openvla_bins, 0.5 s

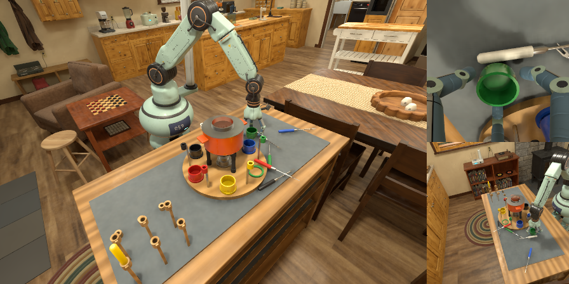R 198 -56 1034, 6 80 60, -11 60 -79, 70, tips 0 -43 147, 38 21 147, -37 21 147. Base. Camera 639, -6 -79 -61

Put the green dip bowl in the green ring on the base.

128 128 128 128 128 128 71 128 137 128 118 122 127 139 122 127 128 128 128
